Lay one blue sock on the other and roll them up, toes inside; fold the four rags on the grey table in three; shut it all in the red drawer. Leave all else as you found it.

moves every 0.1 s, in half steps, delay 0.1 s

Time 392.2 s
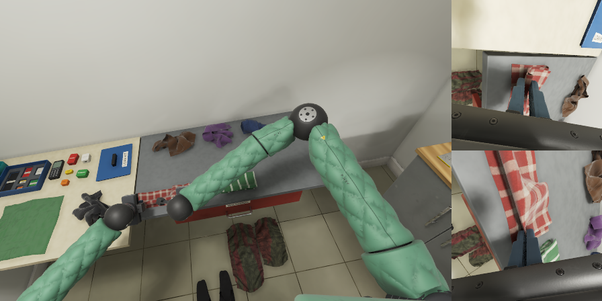C549 R446719378490577563489436576003e560628387 L396718370491577563489436576009e350664221

Re490512499
L500496500501500502500
hold
hold
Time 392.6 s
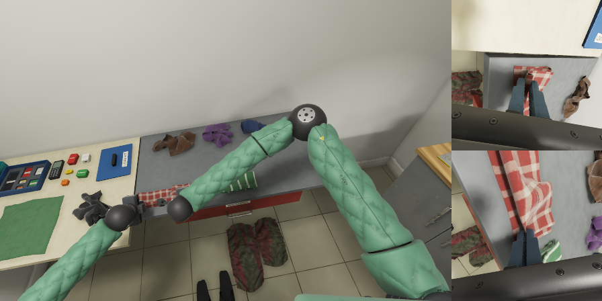C549 R446720377490577563489436576003e559629387 L396720371491577563489436576009e350664221

R507498496502502499500 L506498494
R511496491502502496507 L509498489500498500510
R509492492 L506494491
R505490497500500500516 L504490495500500500507
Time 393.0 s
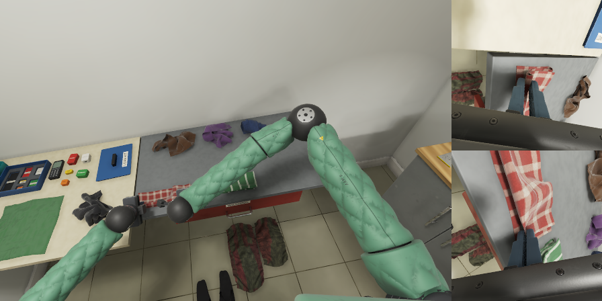C549 R446720377491577564489436576004e559628386 L397720369491577563489436576013e350664220

R503490498 L503490498
R502490496500500500506 L503488498500500500506
R501488494498500501500 L502486496498500501500
R502486492496500501506 L503486493497500499506
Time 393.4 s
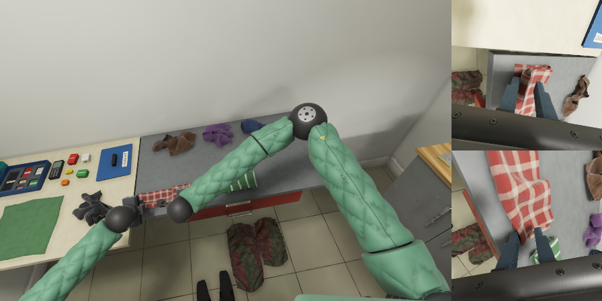C549 R447718376491576564489436576026e559627386 L397718369491577563489436576026e351664220

R504486492 L504486492497500499500
R503484493494500499504 L504484492493500500505
R502476492484500498500 L503476493484500498500
R502468492473500496504 L503468493476500497504
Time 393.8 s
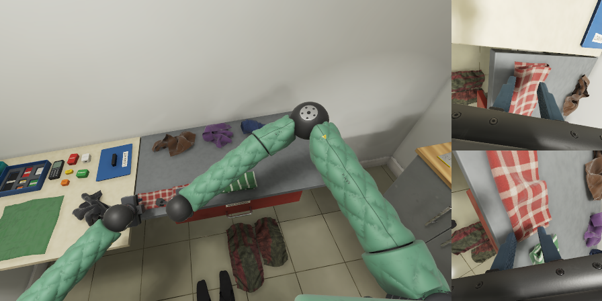C549 R447716375492579561489438578036e561627386 L397716367491579561489439578037e351663220

R504466492471500496500 L503464493471500496500
R504464492471500496505 L503464493469500497504
R502464492471500496500 L504462492469500497500
R503466493472502497500 L503466491472500494500
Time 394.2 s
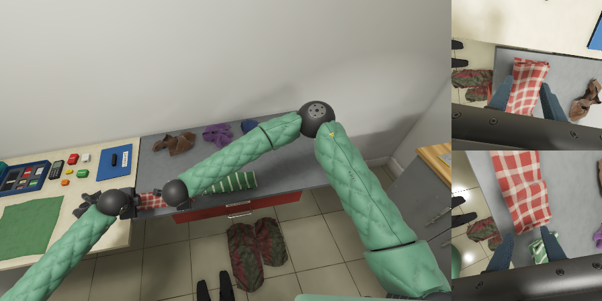C549 R447709373494590543487456589045e566628389 L398709366493590543487456589045e350661227

R503478493483500499500 L503478493483500497500
L502490496
R501496497500500500500
hold
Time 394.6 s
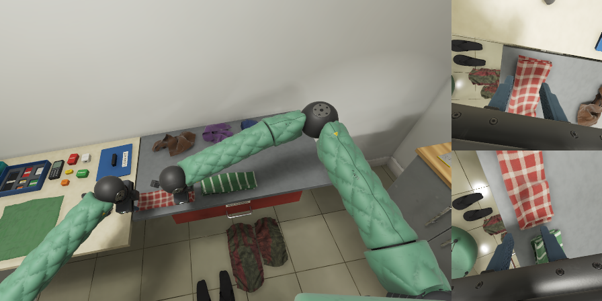C549 R447705372495595531486469594045e569630390 L398705365496595531486469594045e350659232

R505496504 L503494505498500501500
R511488531496500498500 L504486528496500501500e503492544
R514478560492500498500 L507476553493498500500e507486575
R517472575490498499500 L511470567492498498500e509486585
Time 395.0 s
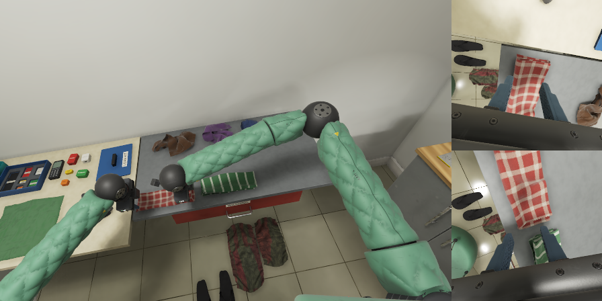C549 R448704375496595530486470594045e571630390 L398704368496596529486470595045e351658236

R517470573490498499500 L511470567492500498500e514482589
R515470569492498498500 L508470562492500498500e516484585
R515468569492498498500 L508468562491498501500
R516470571493500500500 L509468564491498501500
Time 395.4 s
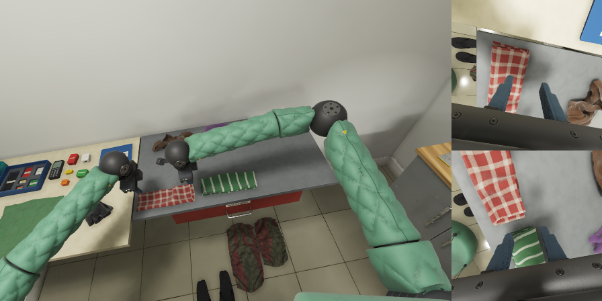C549 R451698392497597522485477596045e578631392 L399698382497597522485477596045e353654254

R517472573493500500500 L510470565493498500500
R519480569 L512482564
R521488568 L513490563500500500500
R523494567500500500500 L515494562
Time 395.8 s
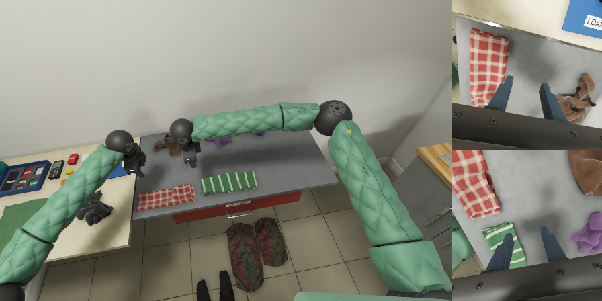C549 R454693408498599517484483597045e582632393 L401693397497599517484483597045e358651270

R524494568 L516494564
R526494567 L518494563e531498571
R526494567 L518494563e533496572
R524494568 L515494562e535500570
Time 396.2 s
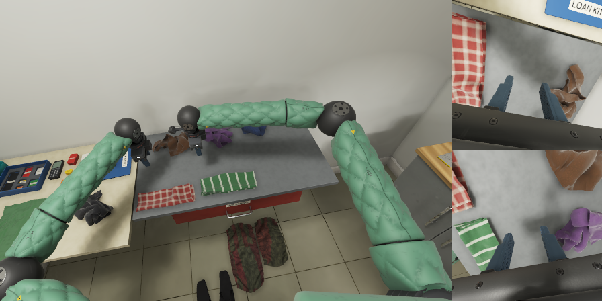C549 R459693423498599517484483597045e586634394 L404693412497599517484483597045e363650284

R524496568 L515494562e538500571
R524494568 L516492564
R524494561 L516492559
R516494538 L512494536
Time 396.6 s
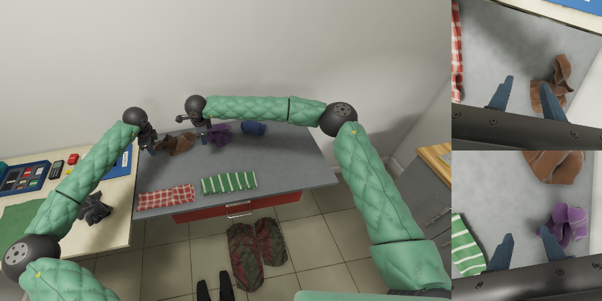C549 R464692439498599517484483597045e587635394 L407692426497599517484483597045e370648296

L506496508
hold
R501494497
R507496503 L507496503
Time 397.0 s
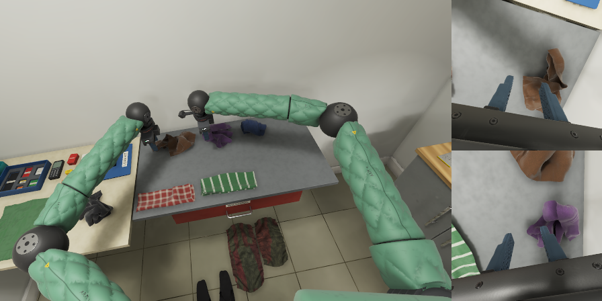C549 R466692444498599517484483597045e588636395 L408692431497598517484483597045e372648300

R528500520 L529500514
R548504540 L551502526
R559504549e522514504 L563502533
R561502548 L564502532
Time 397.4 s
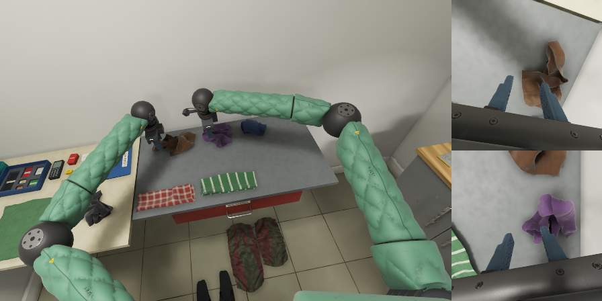C549 R471693448498598517484483597045e592637395 L414693434497598517484483597045e375648305

R558500548501500502500 L563502530
R558504548 L562504531
R558504548 L563504533
R558504548 L563502533
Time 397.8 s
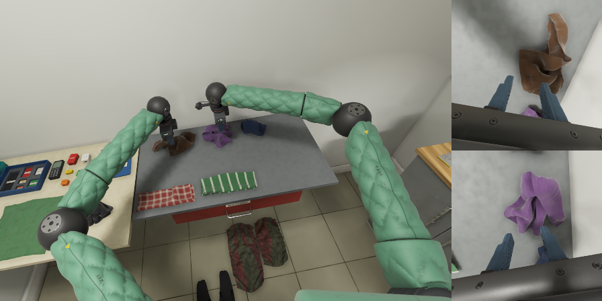C549 R483694459497598517484482597045e600638396 L427694441497598517484483597045e382648314

R558504548 L562502531
R556504544 L558502529
R534500526500498500500 L537500519
R512496507
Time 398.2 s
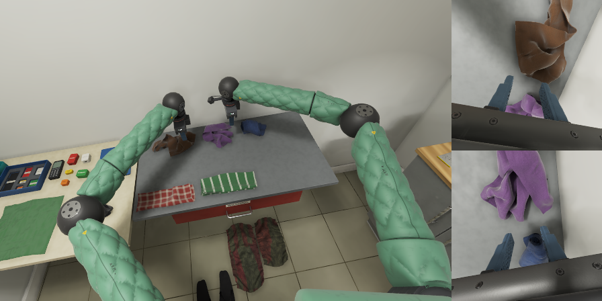C549 R496696470497598517484482597045e607640396 L440696449497599517484483597045e390648323

L499496496
hold
hold
hold
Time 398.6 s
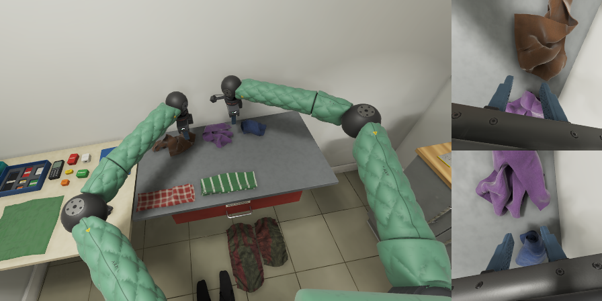C549 R497695471497598517483482597045e608640396 L441696449497598517484483597045e391648324

R504498502501488497500 L512500499507500500500
R503498505499474496500 L523504499513500501500e504510507
R503498505500468493500 L528504498516500502500e503508505
R504498507500470493500 L528502498516500502500
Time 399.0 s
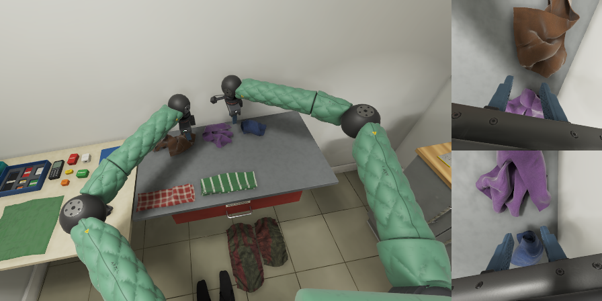C549 R497696472497599517471483594045e607640396 L444697450496597523484477596045e390649323

R504496507500470493500 L527504497514500503500
R504496507500470493500 L528506498514500503500
R504498507500468493500 L528506498516500502500
R504498507500470493500 L525504498516500502497
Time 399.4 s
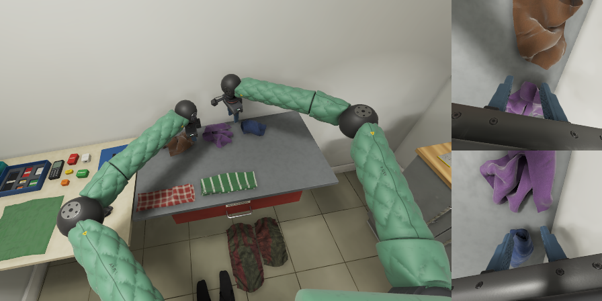C549 R498696474499599516449486585045e606640396 L450698450495594534484466593045e389649322

R504496507500470493500 L527504497516500502500
R504496507500468493500 L528504498516500502500
R504498507500470493500 L528504498514500503500
R504498507500470493500 L528504498515500504500
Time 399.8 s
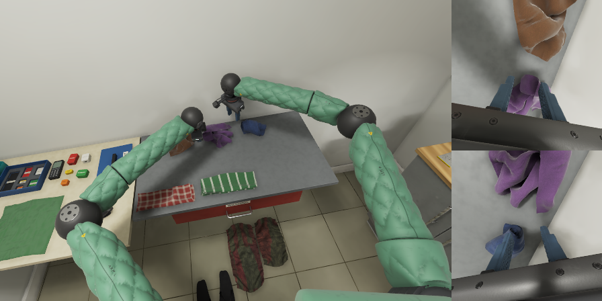C549 R498696476501599516429489570045e604641396 L455700449493589545485455588042e387651320

R503500508501468494500 L523506499517500503500
R500500507504468495500 L521506498516500502500
R497502507504468495500 L518504498514500503500e503514505
R497502507504466495500 L518504498514500503500e503512505
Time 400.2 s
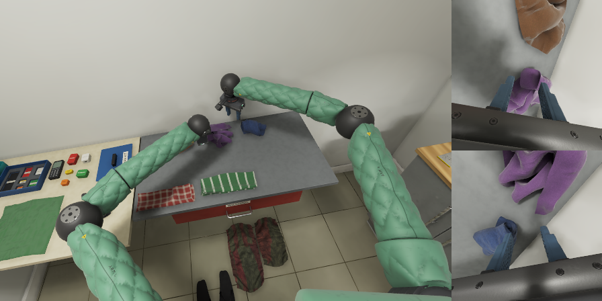C549 R498697478502598518414492551045e603641396 L460702449491583555486445582042e387653320

R497502507505466497500 L519504499516500502500e503518505
R497502507505468497500 L518506498516500502500e503522505
R498502508504468495500 L518506498514500503500e504522507
R497500507504466495500 L519504499514500503500e508518509
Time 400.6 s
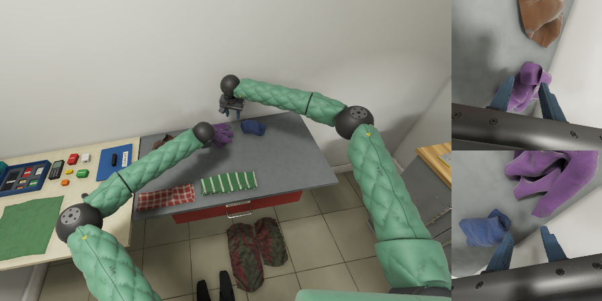C549 R497698480500598522404494527045e603642396 L464704449490576564487435575042e386654319

R496502505504466495500e481514501 L518504498514500503500
R497504507504468495500 L518506498514500503500
R496496508507468496500 L518500498517500503500
R496506505504468495500 L517510496514500503500
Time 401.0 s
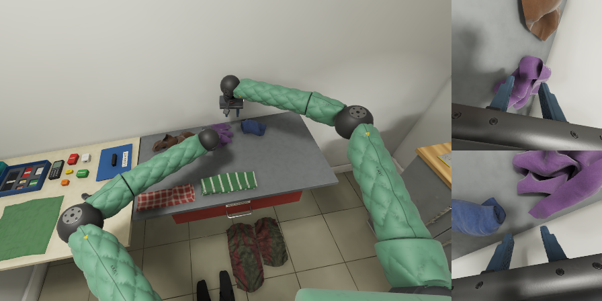C549 R496699482498597525400498501045e602641396 L467705449488569572488427568042e386655320

R499502503502480496500 L512502499508500502500
hold
R502496499
hold
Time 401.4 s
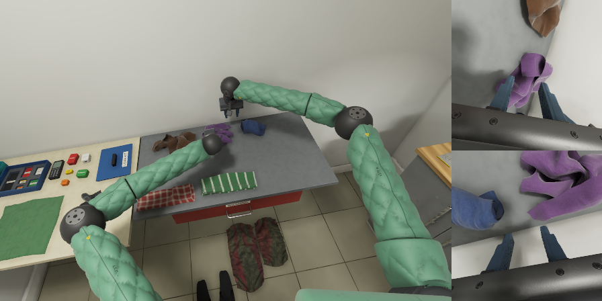C549 R496700483497597526401500489045e603642397 L469706449487565575489424564042e386658320

R501498497 L499494496499502498503
R495506496503504501500 L490488485492502488500
R491512497504506502500 L481482472484504479504
R488516496506506501500 L477478465481504474500
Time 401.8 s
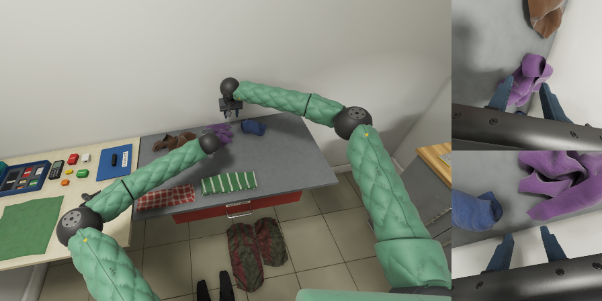C549 R495701483497596527400500490045e602643397 L468705447492568573485427567046e385658318

R489516495506508501500 L478476464479504473500
R489518495506508501500 L478474464478506474500
R489516495506506501500 L478476467479506476504
R488516496506506501500 L478474467481504474500
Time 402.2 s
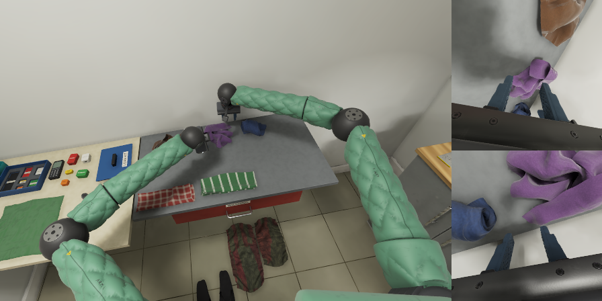C549 R492705482498595531400499496045e601644397 L462700440509579561475443578050e378657309

R491514497506506498500 L479476466481504474500e484506477
R494512499504504499500e474518501 L484478469481508474500
R501508502e478510503 L492482477483512475504e493522490
R504504502 L494482480486512476500
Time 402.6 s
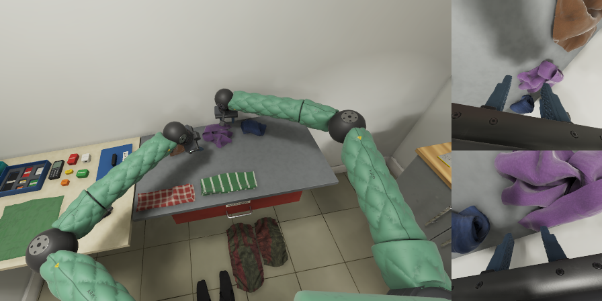C549 R490709482499594534400500499045e599646397 L458696433528583548470460587054e372657302

R503514501 L492488477486512476500
R502508503 L493482478488514474500
R502504503 L493482478486514476503
R504506502 L493482478486512476500
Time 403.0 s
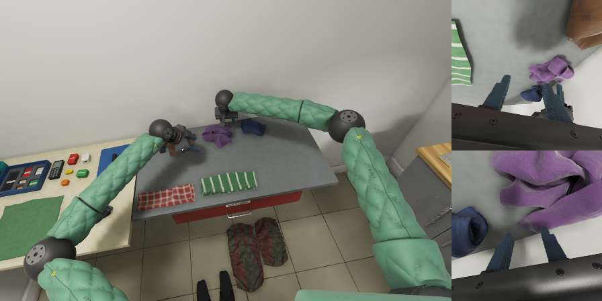C549 R490711483499594534400500499045e598646397 L456693428548580536472475593057e370662298

R503508501 L492480477486512476500
R501508502 L492480477486512476500
R502506503 L492480477486512476503
R502506503 L491482479486512476500
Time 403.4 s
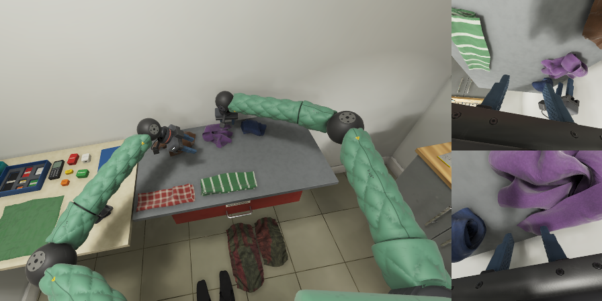C549 R490714484499594534400500499045e598648397 L453689424565572522478490597060e369667296

R502508503 L491480479489512476500
R502514503 L494484487492508481500
R502518503 L497486492498502487500
R502518506 L499490496502500489500
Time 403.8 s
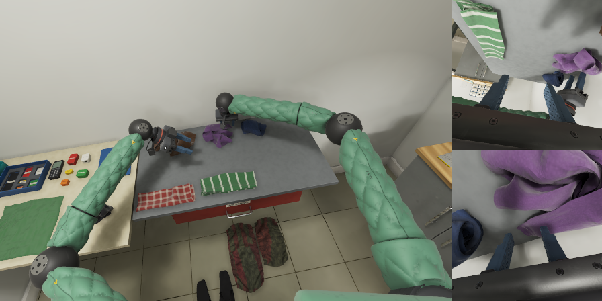C549 R490717485499594534400500499045e597649397 L451686420577562513484500599060e368672295

R502516506 L499490498502500489500
R502510503 L499492498
hold
hold
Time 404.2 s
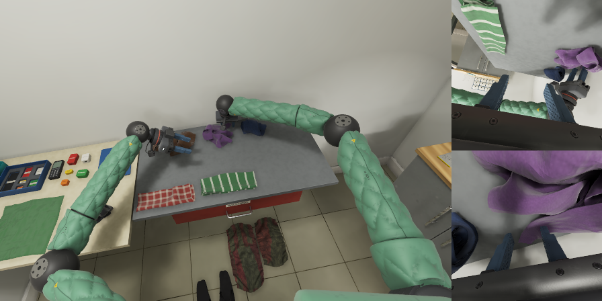C549 R490721486499594534400500499045e596652397 L451685420581557513484500599060e368674294

hold
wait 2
R502500499
R502502499
R502502499
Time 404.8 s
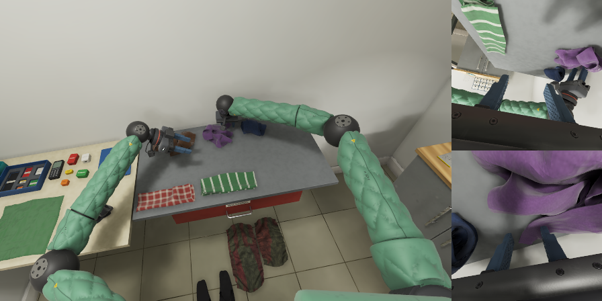C549 R490721486499594534400499499045e596652397 L451685420581557514484500599060e368674294

R503500501
R503500501
R502500499500500500492
R502500499
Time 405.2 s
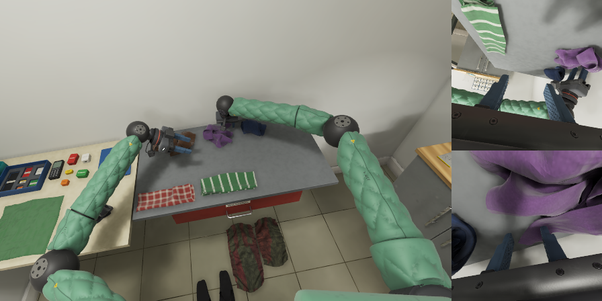C549 R490722487499594534400500499045e596652397 L451685420581557514484500599060e368674294

hold
hold
R502500499500500500494
R503502501
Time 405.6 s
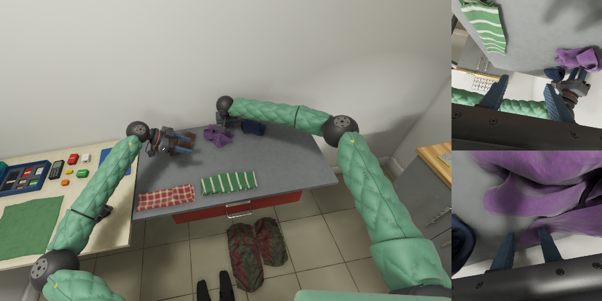C549 R490722487499594534400500499032e595653397 L451685420581557514484500599060e368674294

R503502501500500500494
hold
R504502499500500500493
hold
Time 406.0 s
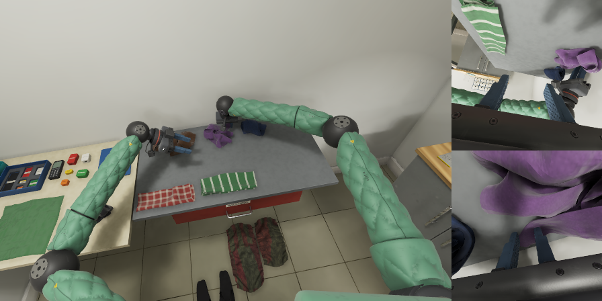C549 R490722487499594534400499499019e595653397 L451685420581557514484500599060e368674294

R504502499500502500494
hold
R503502498499500498497
hold
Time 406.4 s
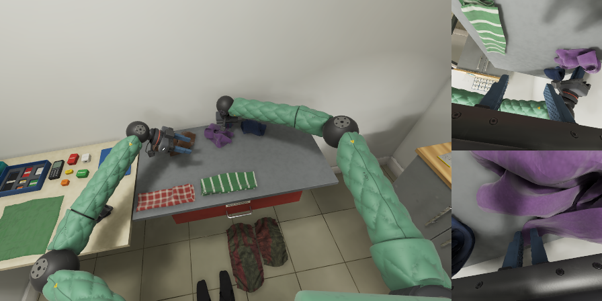C549 R490722487499594534400499500011e595653398 L451685420581557514484500599060e368674294

R504502499500500500497
hold
R504502499502500499495
hold
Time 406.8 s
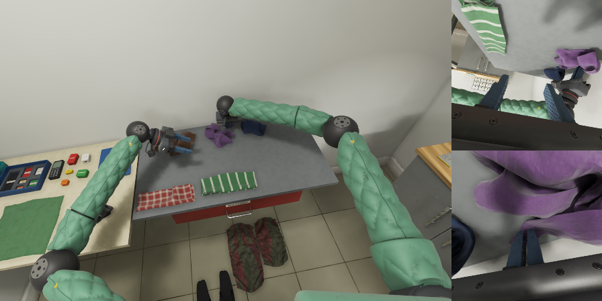C549 R490722487499594534400499500000e595653398 L451685420581557514484500599060e368674294

R502502499499500498500
hold
hold
hold
R507484496500508500510
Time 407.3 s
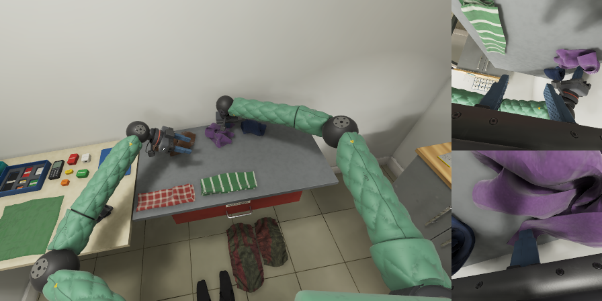C549 R490722487499594534400500500000e595653397 L451685420581557513484500599060e368674294

R511466491500516500520
R511452488502520499500
R508454487501522502514
R508466487502526506500
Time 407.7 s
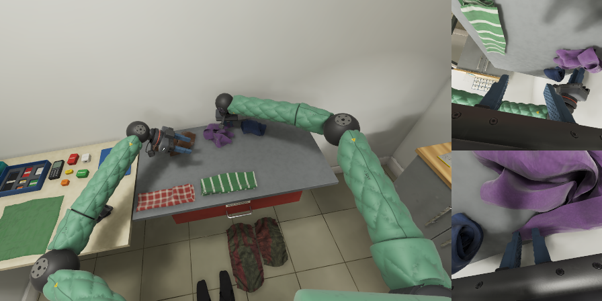C549 R491717486503594534400500509020e595649397 L451685420581557513484500599060e368674294

R508482487502528511500
R506490487502530513500 L503498501
R506490487501532516504
R507488486501532516500
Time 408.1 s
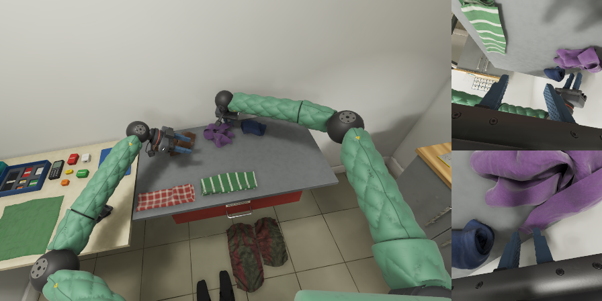C549 R492712483504594534405493530022e598647397 L451685420581557514484500599060e368674294

R507486486502530513500
R506488487502530513500
R504488485503532515504
R507488486503530515500
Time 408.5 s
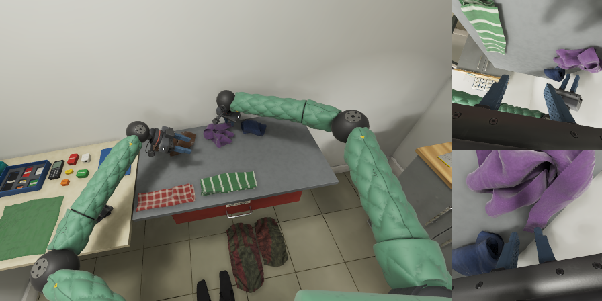C549 R493710480501594535416482552026e602646397 L451685420581557514484500599060e368674294

R506488487503528515500
R505494489507526517500
R501498490511524519500
R502500492512522518500
